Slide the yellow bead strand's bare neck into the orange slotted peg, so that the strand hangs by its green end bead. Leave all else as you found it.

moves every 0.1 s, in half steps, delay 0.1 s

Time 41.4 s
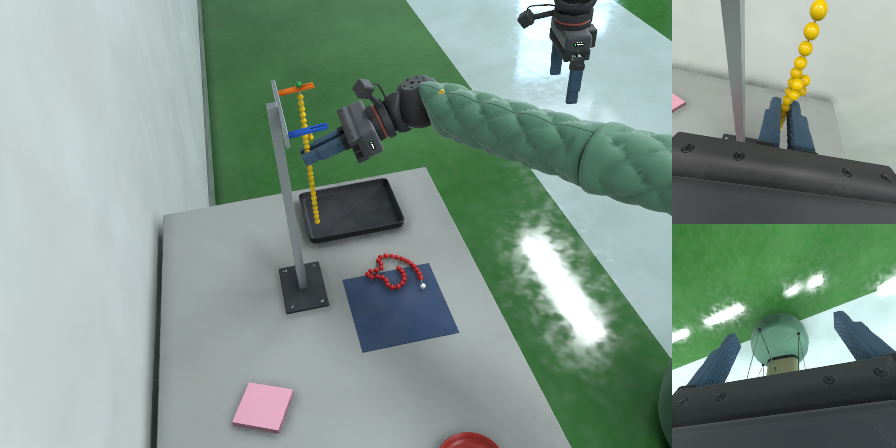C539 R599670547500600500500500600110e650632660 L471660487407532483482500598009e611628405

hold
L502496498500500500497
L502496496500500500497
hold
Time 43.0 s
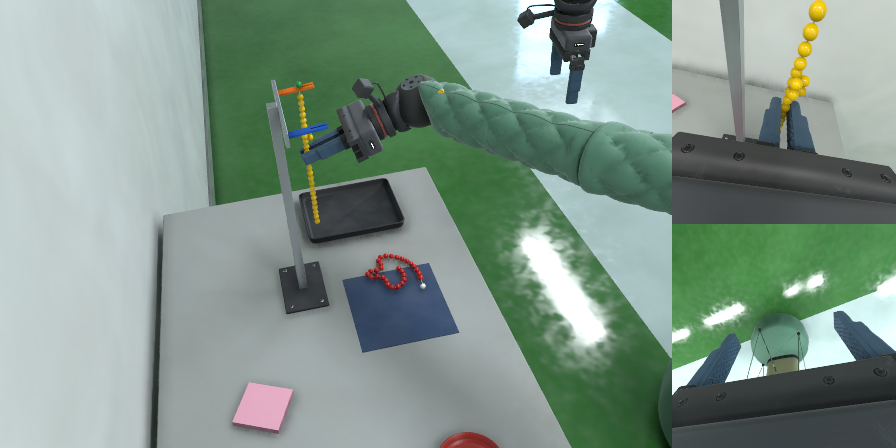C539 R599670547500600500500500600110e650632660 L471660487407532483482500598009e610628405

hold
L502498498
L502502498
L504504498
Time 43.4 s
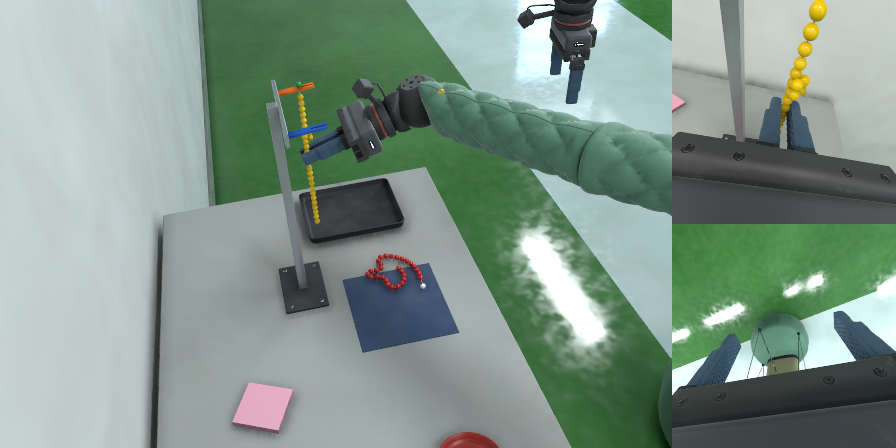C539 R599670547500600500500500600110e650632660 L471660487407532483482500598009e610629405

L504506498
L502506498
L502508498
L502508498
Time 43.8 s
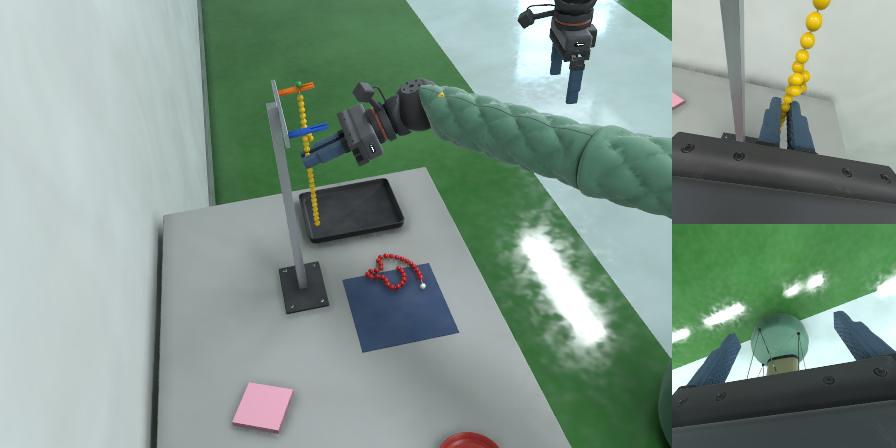C539 R599670547500600500500500600110e650632660 L471662487407532483482500598009e610630405

L502510498
L502508498
L502508498
L502508498
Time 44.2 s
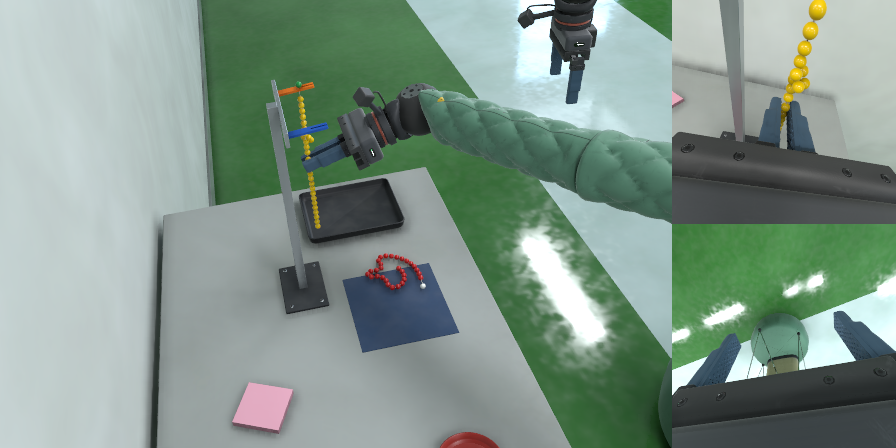C539 R599670547500600500500500600110e650632660 L471664487407531483482500598009e610631405

L502510498
L502510498
L502510498
L504508498e492512514
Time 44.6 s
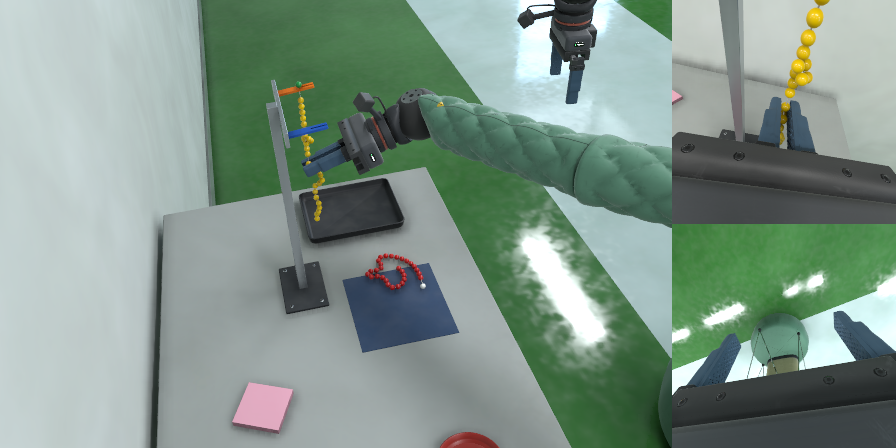C539 R599670547500600500500500600110e650632660 L471667487407531483482500598009e609632405

L504506498
L502504498
L502508496
L502508496
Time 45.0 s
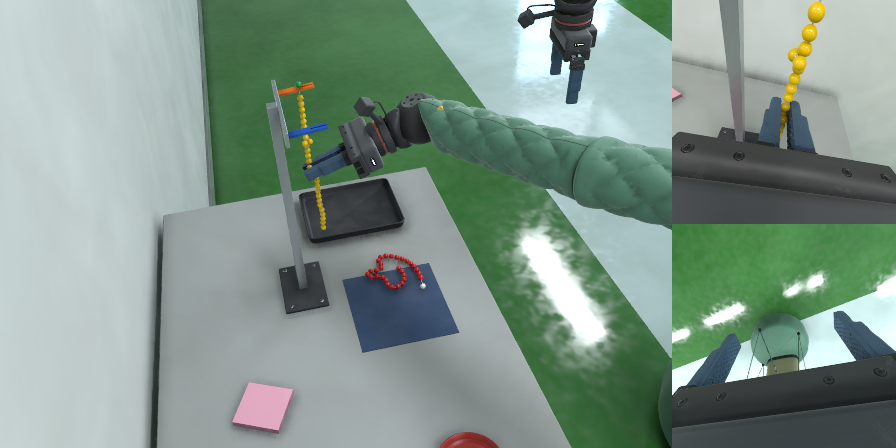C539 R599670547500600500500500600110e650632660 L471669488407532483482500598009e609633405

L502508498
L502508498
L502506498
L502504498
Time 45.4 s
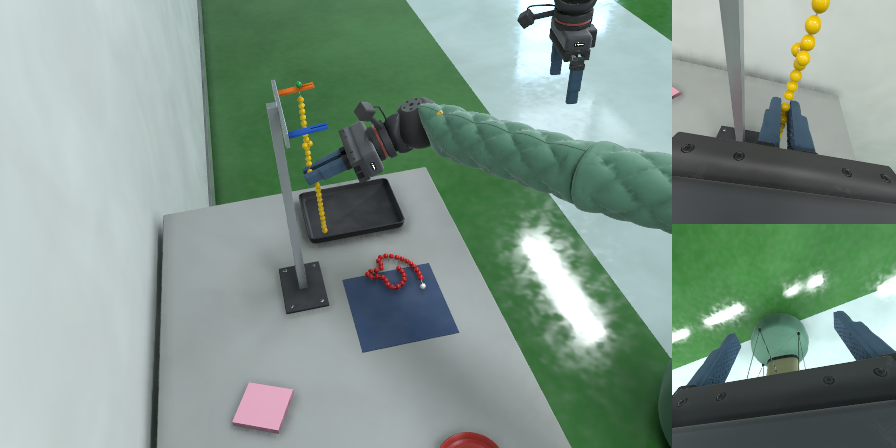C539 R599670547500600500500500600110e650632660 L471671487407531483482500598009e609634405

hold
hold
hold
L504496498
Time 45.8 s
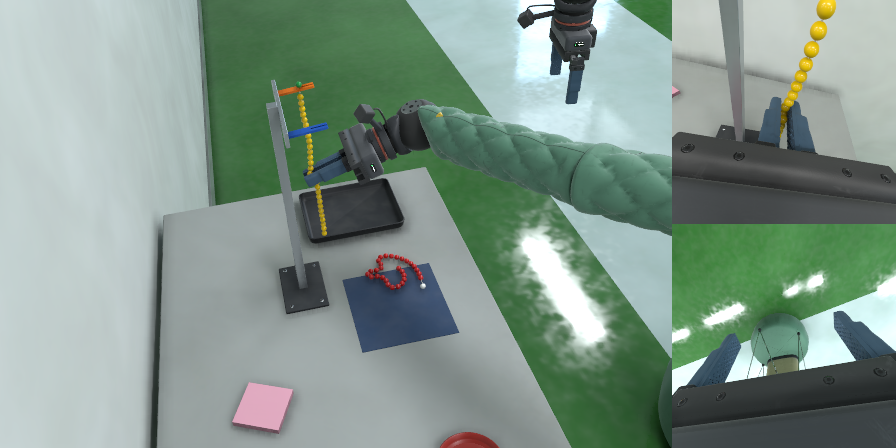C539 R599670547500600500500500600110e650632660 L471672487407532483482500598009e609634405

hold
hold
hold
hold
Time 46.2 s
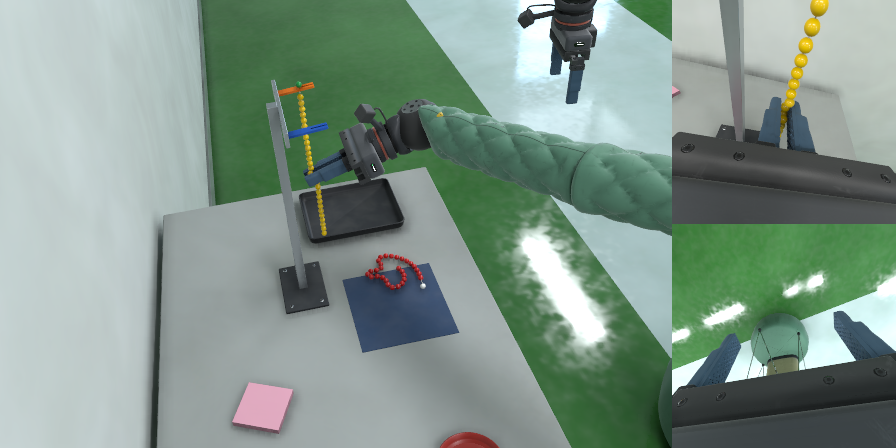C539 R599670547500600500500500600110e650632660 L471672487407532483482500598009e609634405

hold
hold
hold
hold
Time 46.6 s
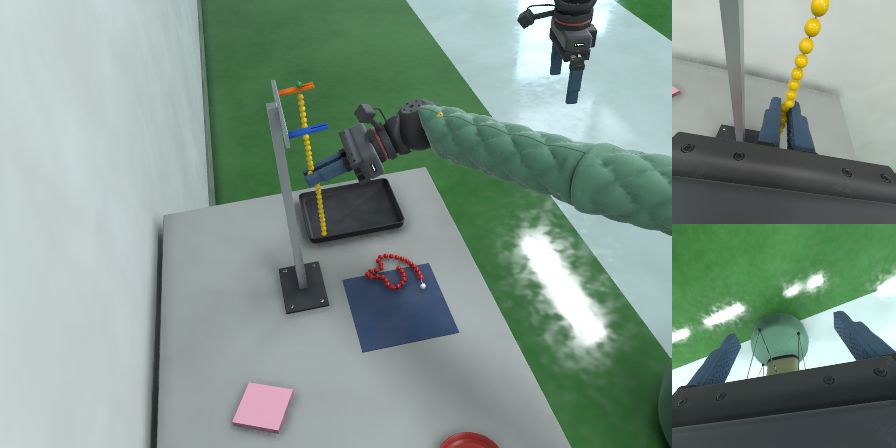C539 R599670547500600500500500600110e650632660 L471672487407532483482500598009e609634405

hold
hold
hold
hold
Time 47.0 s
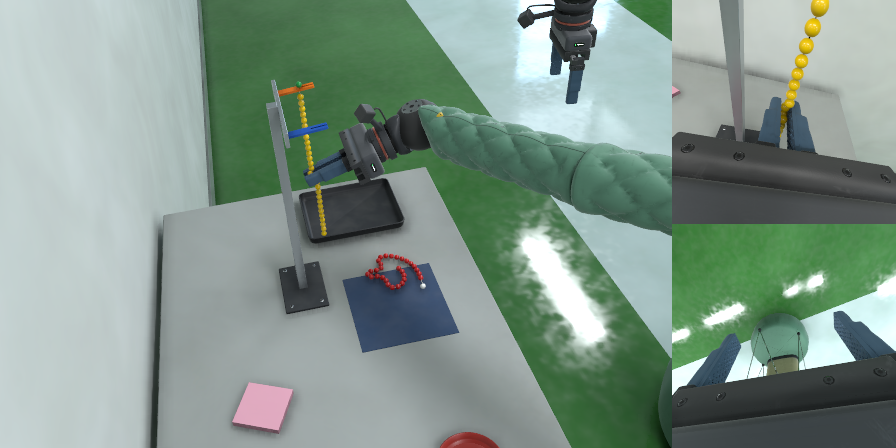C539 R599670547500600500500500600110e650632660 L471672487407532483482500598009e609634405

hold
hold
hold
hold
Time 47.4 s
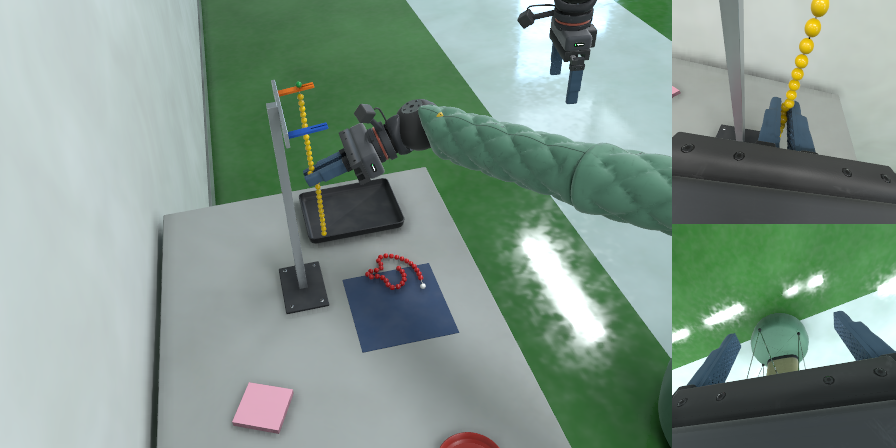C539 R599670547500600500500500600110e650632660 L471672487407532483482500598009e609634405

hold
hold
hold
hold
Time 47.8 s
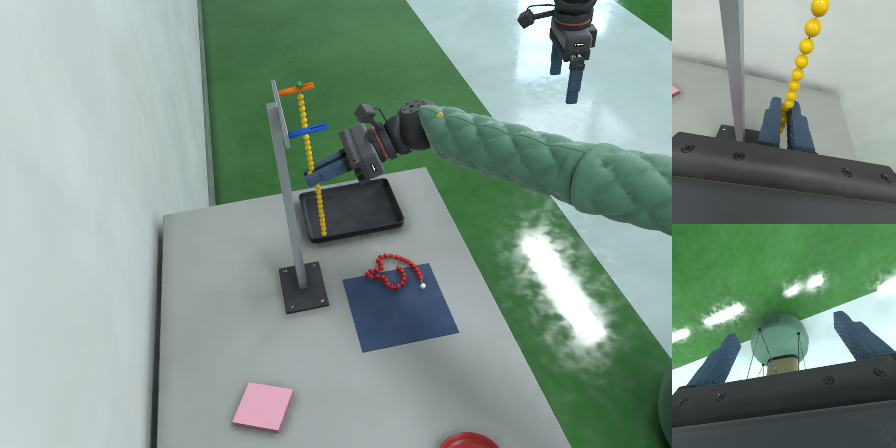C539 R599670547500600500500500600110e650632660 L471672487407532483482500598009e609634405

hold
hold
hold
hold
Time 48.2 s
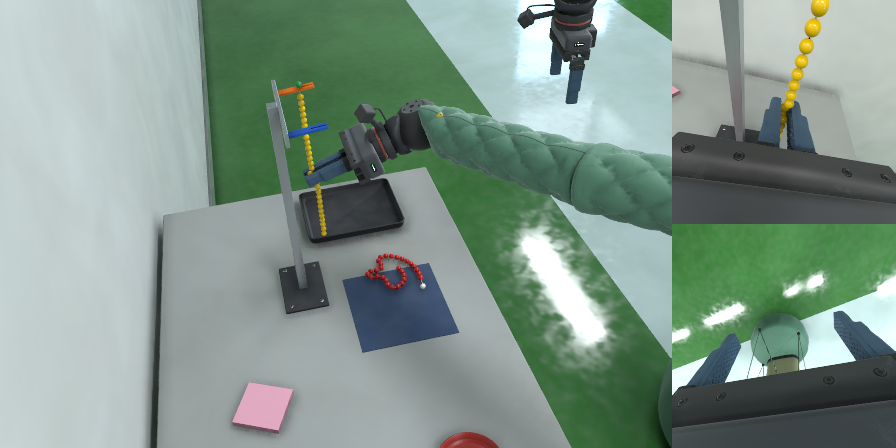C539 R599670547500600500500500600110e650632660 L471672487407532483482500598009e609634405

hold
hold
hold
hold
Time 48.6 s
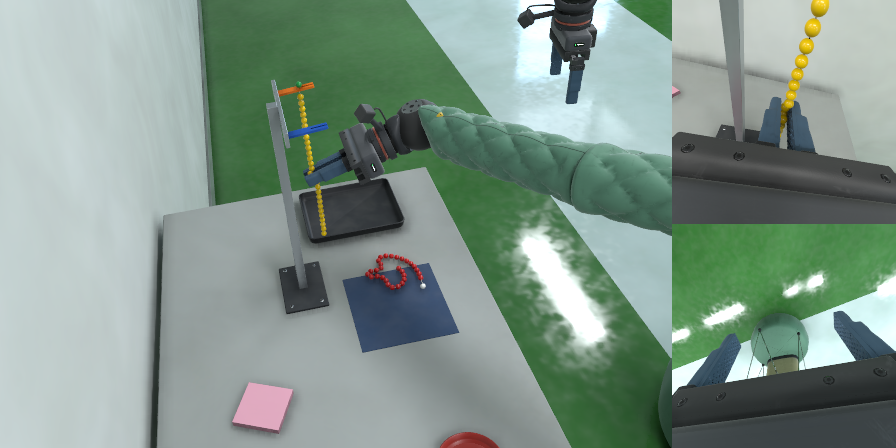C539 R599670547500600500500500600110e650632660 L471672487407532483482500598009e609634405

hold
hold
hold
hold
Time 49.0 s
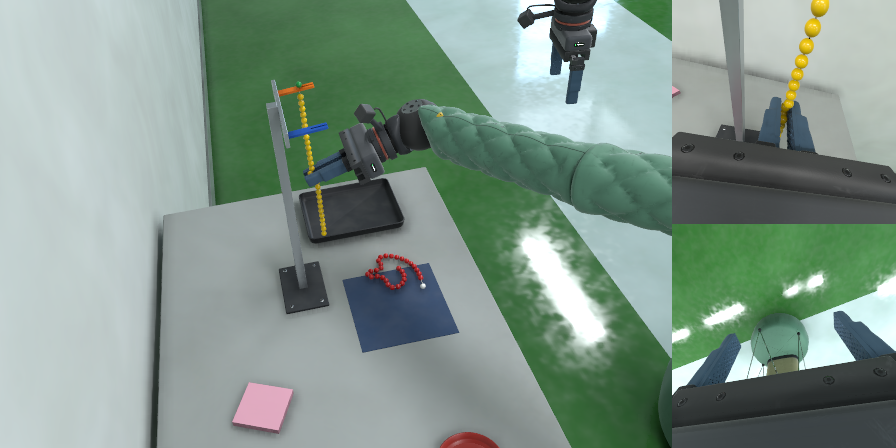C539 R599670547500600500500500600110e650632660 L471672487407532483482500598009e609634405

hold
hold
hold
hold
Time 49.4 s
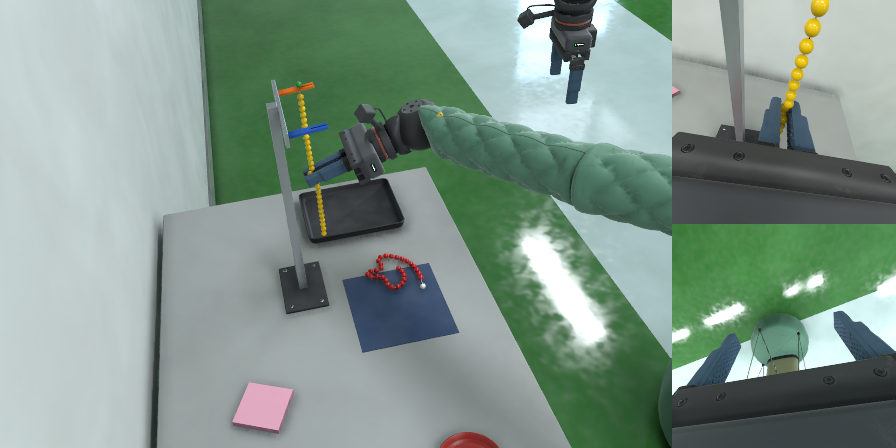C539 R599670547500600500500500600110e650632660 L471672487407532483482500598009e609634405

hold
hold
hold
hold
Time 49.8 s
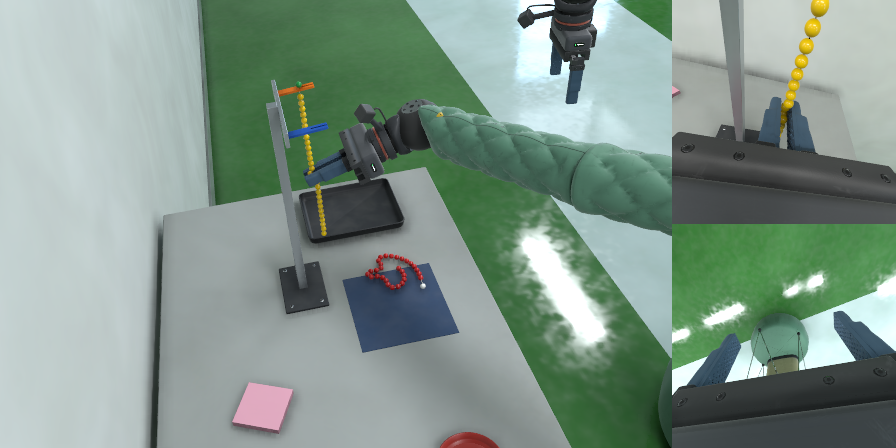C539 R599670547500600500500500600110e650632660 L471672487407532483482500598009e609634405

hold
hold
hold
hold
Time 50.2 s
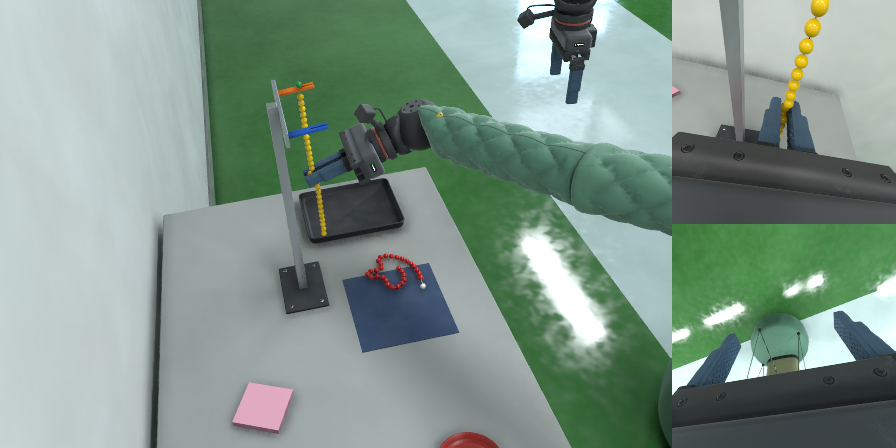C539 R599670547500600500500500600110e650632660 L471672487407532483482500598009e609634405

hold
hold
hold
hold
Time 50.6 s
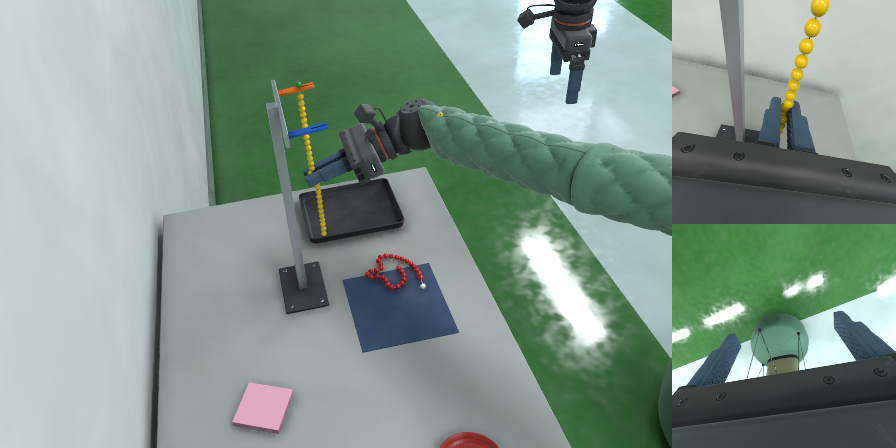C539 R599670547500600500500500600110e650632660 L471672487407532483482500598009e609634405

hold
hold
hold
hold
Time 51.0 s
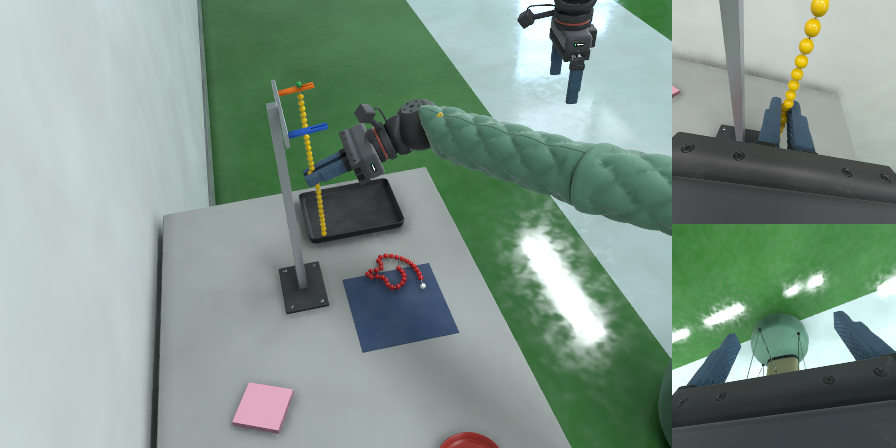C539 R599670547500600500500500600110e650632660 L471672487407532483482500598009e609634405

hold
hold
hold
hold
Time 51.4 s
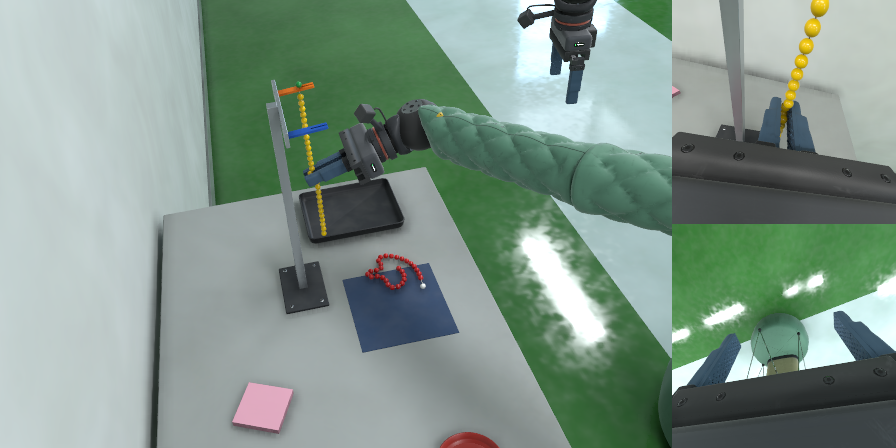C539 R599670547500600500500500600110e650632660 L471672487407532483482500598009e609634405

hold
hold
hold
hold
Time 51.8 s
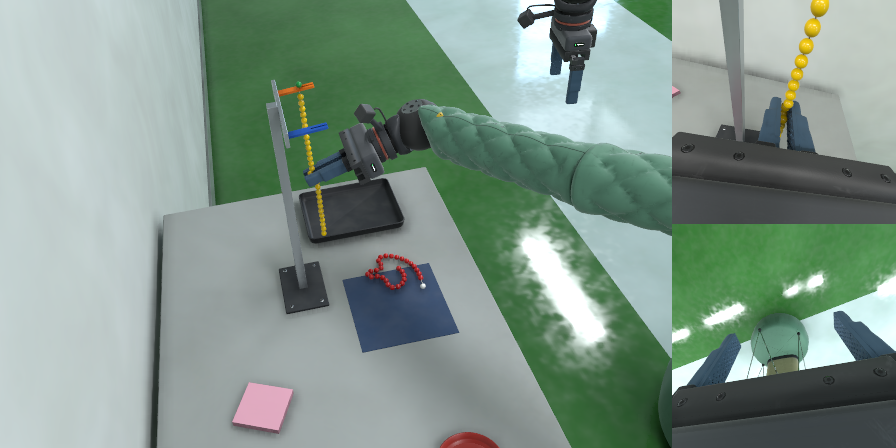C539 R599670547500600500500500600110e650632660 L471672487407532483482500598009e609634405

hold
hold
hold
hold
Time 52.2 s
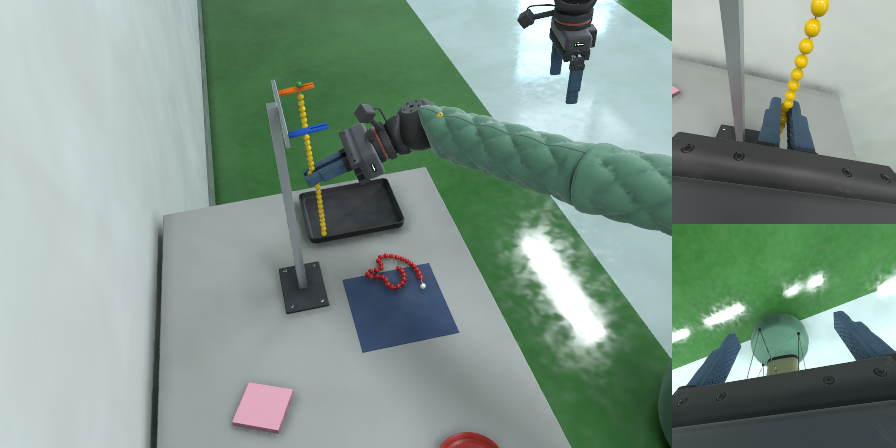C539 R599670547500600500500500600110e650632660 L471672487407532483482500598009e609634405

hold
hold
hold
hold
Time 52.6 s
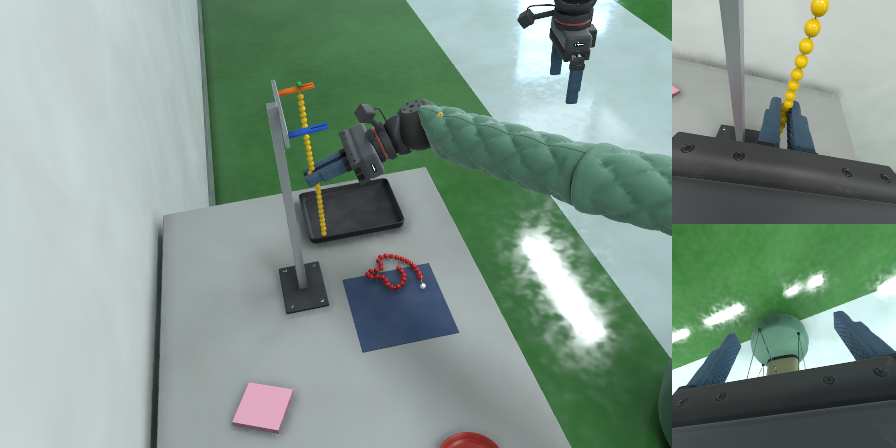C539 R599670547500600500500500600110e650632660 L471672487407532483482500598009e609634405

hold
hold
hold
hold
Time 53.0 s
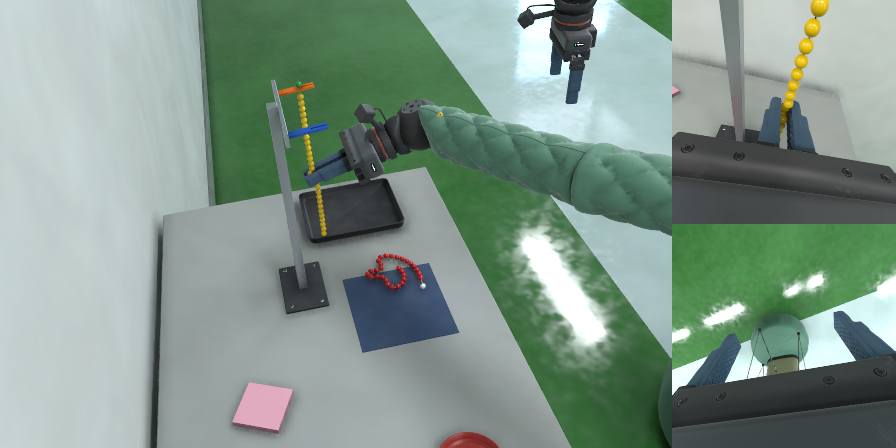C539 R599670547500600500500500600110e650632660 L471672487407532483482500598009e609634405

hold
hold
hold
hold
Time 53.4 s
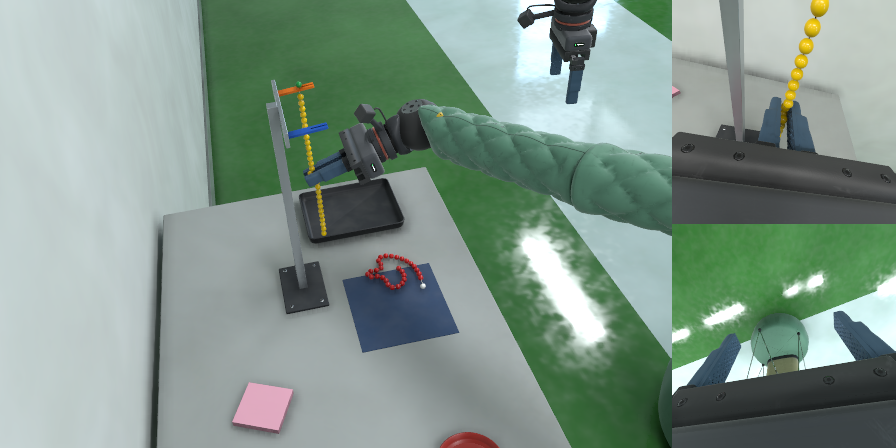C539 R599670547500600500500500600110e650632660 L471672487407532483482500598009e609634405

hold
hold
hold
hold
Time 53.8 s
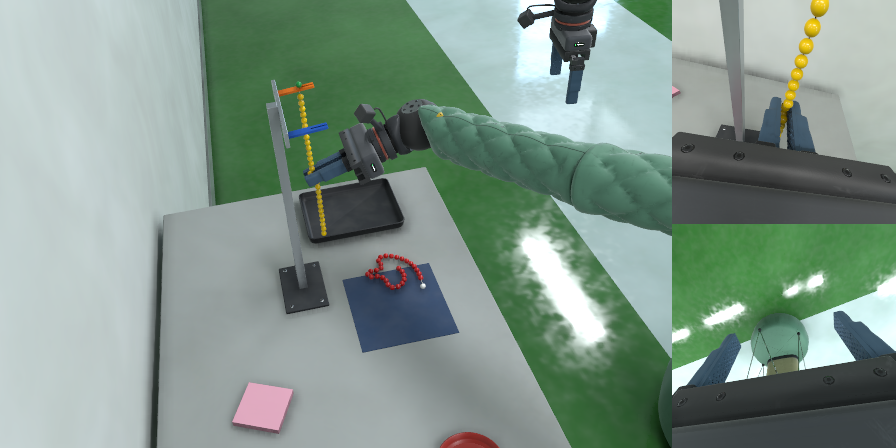C539 R599670547500600500500500600110e650632660 L471672487407532483482500598009e609634405

L502496498500500500527
hold
hold
hold
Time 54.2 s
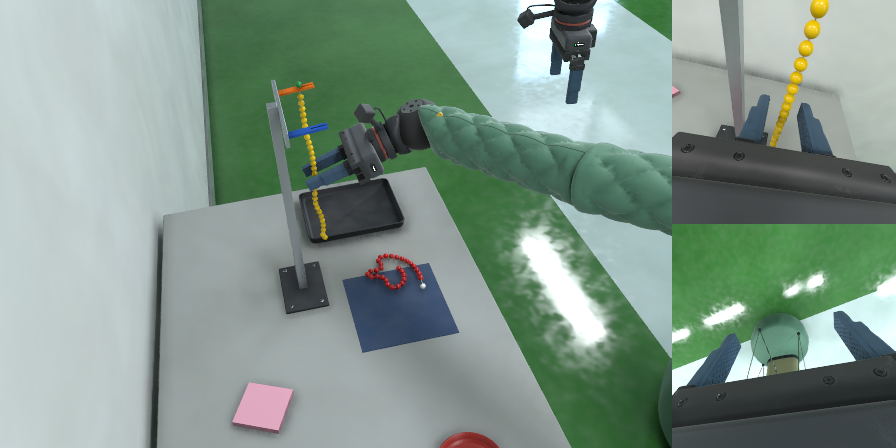C539 R599670547500600500500500600110e650632660 L471672487407532483482500598034e609634405

L504498498
L512498498
L520496500502500498500
L526496502502500496500e498500506
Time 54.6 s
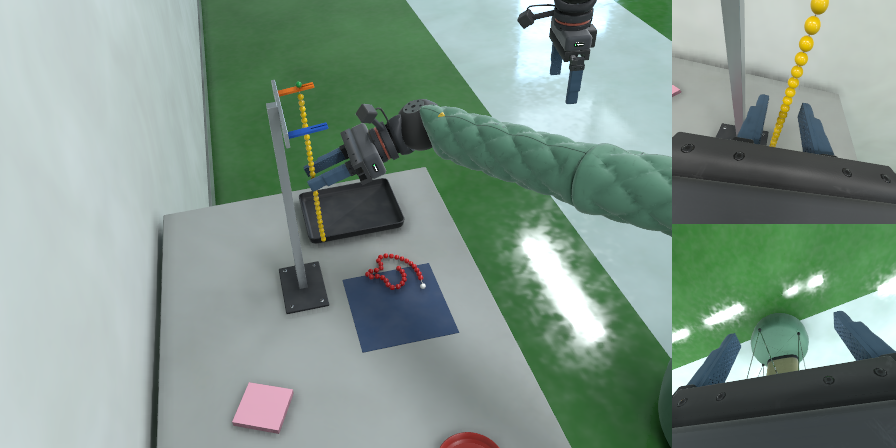C539 R599670547500600500500500600110e650632660 L472672488407532483482500598036e609634405

L532498504502500494500
L544496506502500492500
L556496508502500490500
L572498512502500486500e506490490
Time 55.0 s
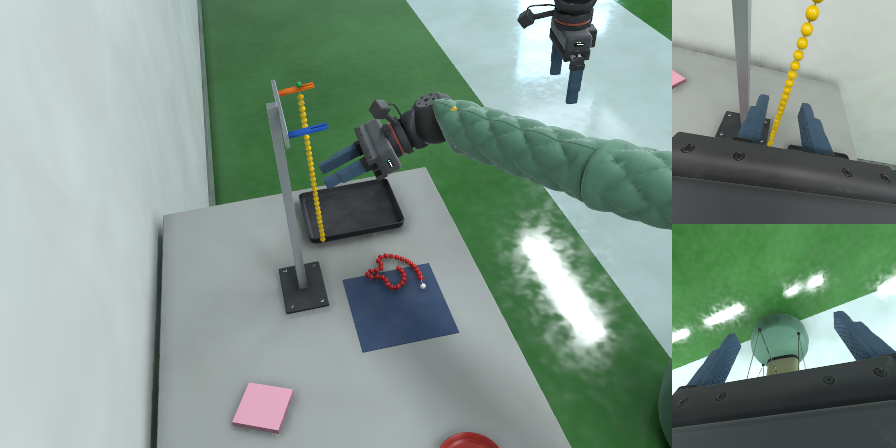C539 R599670547500600500500500600110e650632660 L480672489408537483482500598036e610632402

L582500511502500484500e510484488
L578498511502500484500e508488490
L566498510502500486500e504496494
L546498506502500490500e500502498
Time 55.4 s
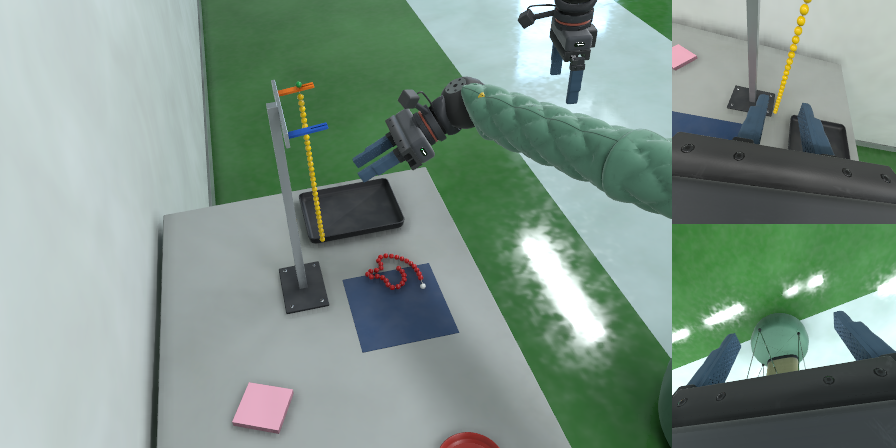C539 R599670547500600500500500600110e650632660 L496672492413546484482500598036e614627397

L530500502e496506502
L514498500
hold
hold
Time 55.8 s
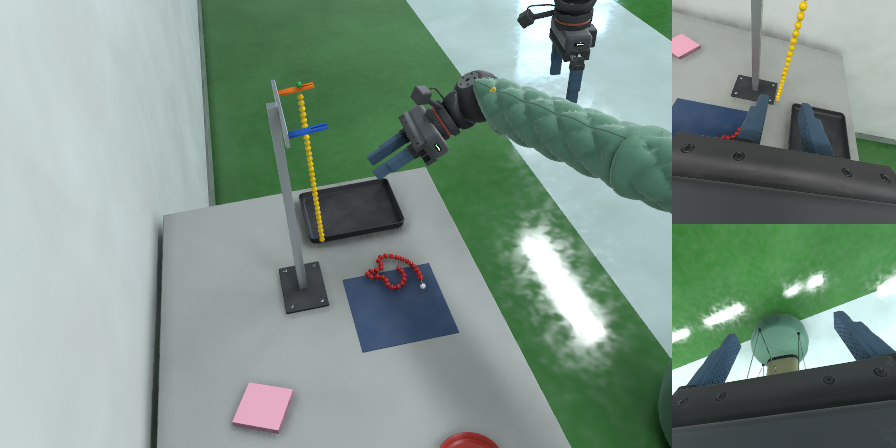C539 R599670547500600500500500600110e650632660 L501672493414549484482500598036e615626395

hold
hold
hold
hold
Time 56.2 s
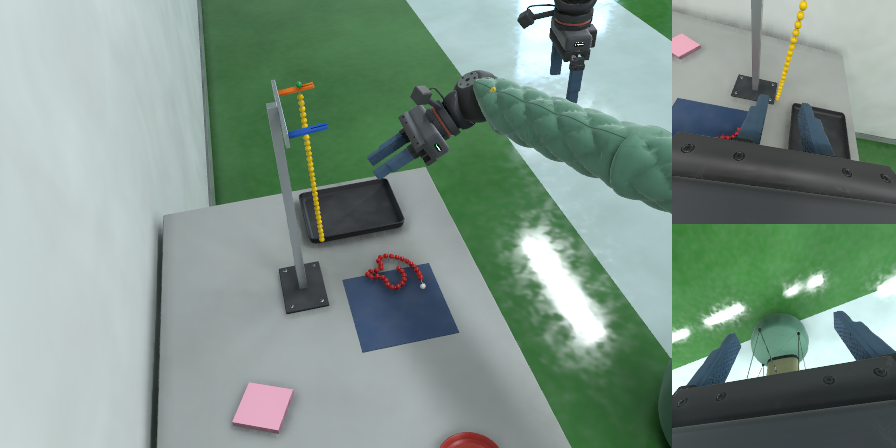C539 R599670547500600500500500600110e650632660 L501672493414549484482500598036e615626395

hold
hold
hold
hold
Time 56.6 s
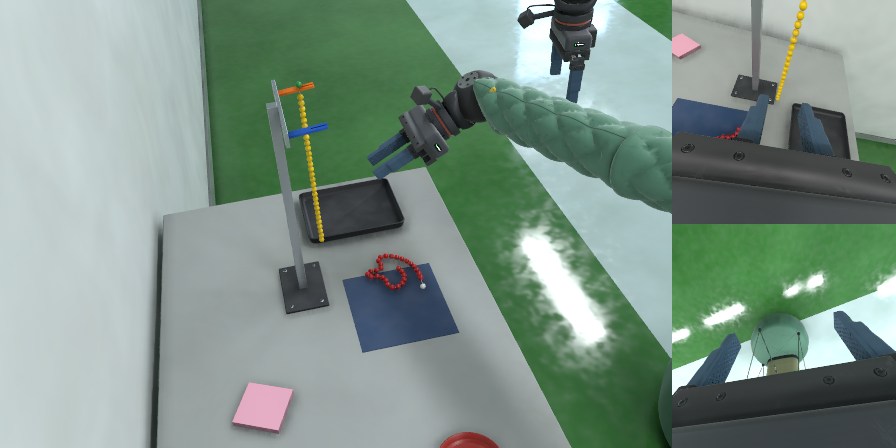C539 R599670547500600500500500600110e650632660 L501672493414549484482500598036e615626395

hold
hold
hold
hold
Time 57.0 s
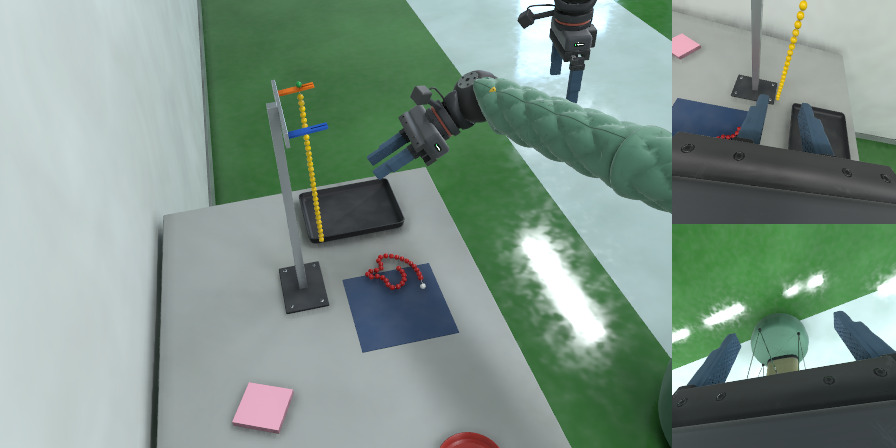C539 R599670547500600500500500600110e650632660 L501672493414549484482500598036e615626395

hold
hold
hold
hold
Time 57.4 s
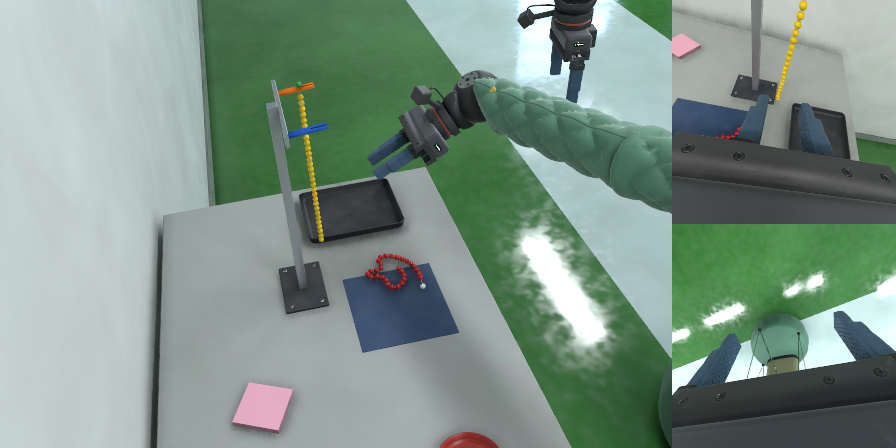C539 R599670547500600500500500600110e650632660 L501672493414549484482500598036e615626395

hold
hold
hold
hold
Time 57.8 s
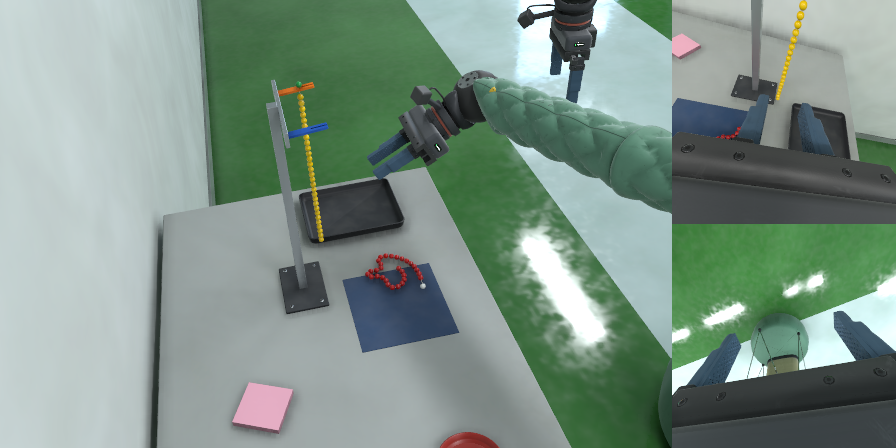C539 R599670547500600500500500600110e650632660 L501672493414549484482500598036e615626395

hold
hold
hold
hold
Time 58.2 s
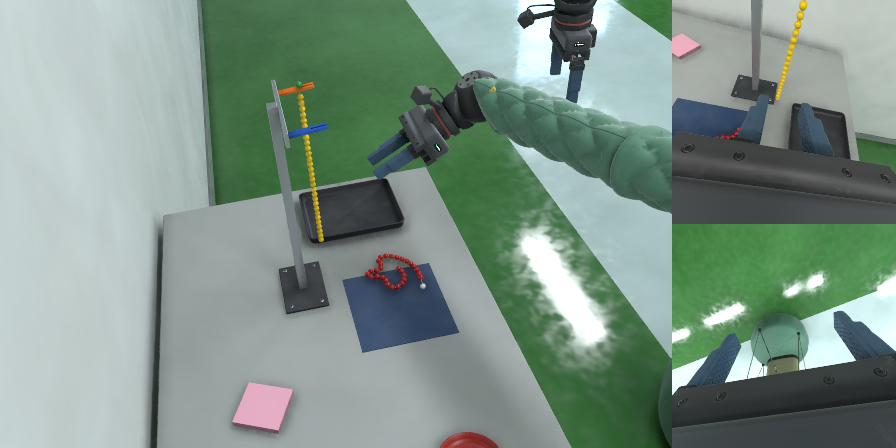C539 R599670547500600500500500600110e650632660 L501672493414549484482500598036e615626395

hold
hold
hold
hold
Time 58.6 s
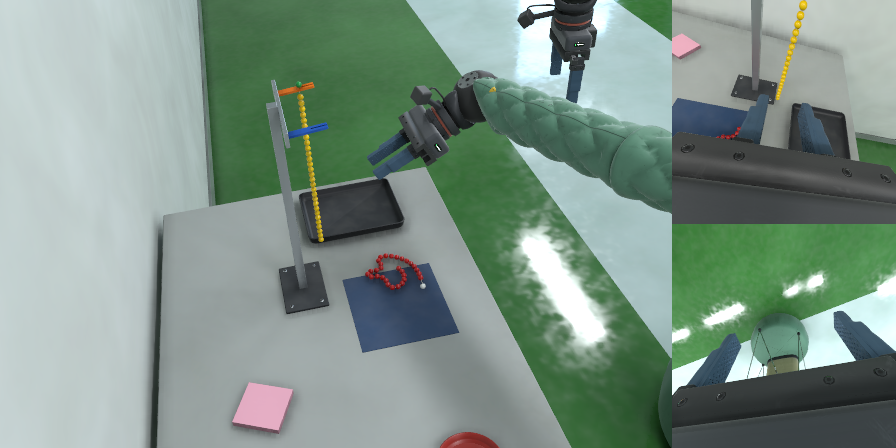C539 R599670547500600500500500600110e650632660 L501672493414549484482500598036e615626395

hold
hold
hold
hold
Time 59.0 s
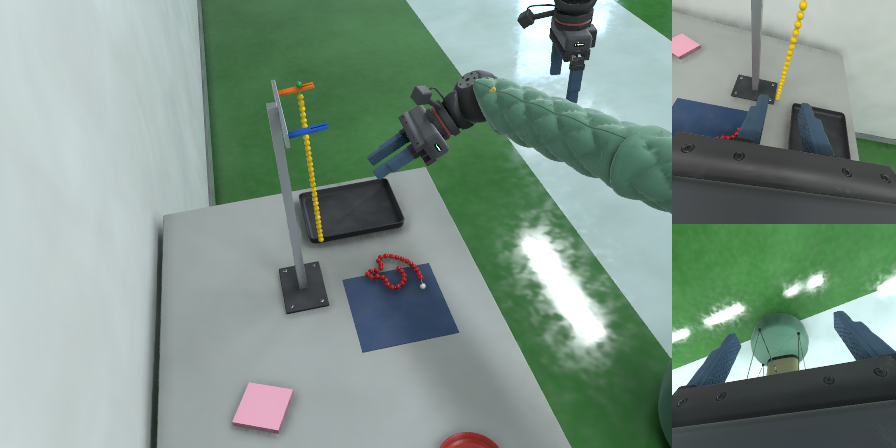C539 R599670547500600500500500600110e650632660 L501672493414549484482500598036e615626395

hold
hold
hold
hold
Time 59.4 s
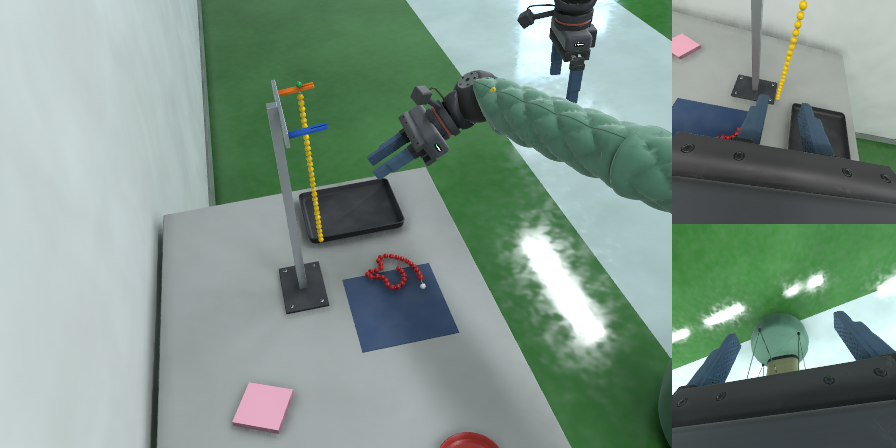C539 R599670547500600500500500600110e650632660 L501672493414549484482500598036e615626395

hold
hold
hold
hold
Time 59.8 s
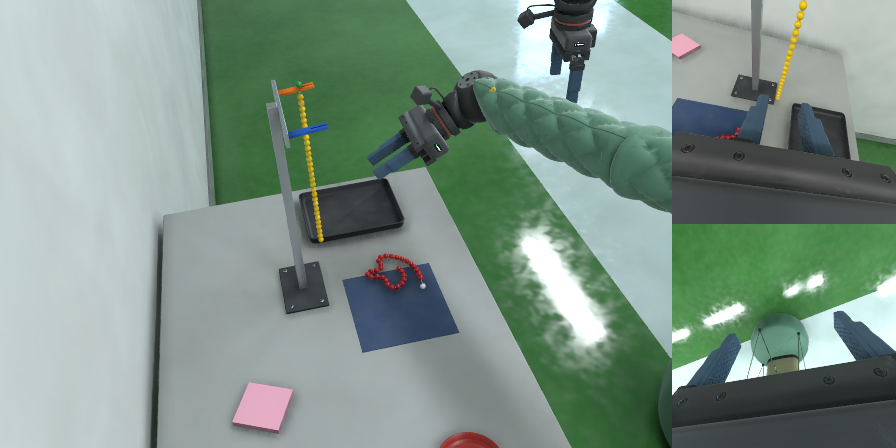C539 R599670547500600500500500600110e650632660 L501672493414549484482500598036e615626395

hold
hold
hold
hold
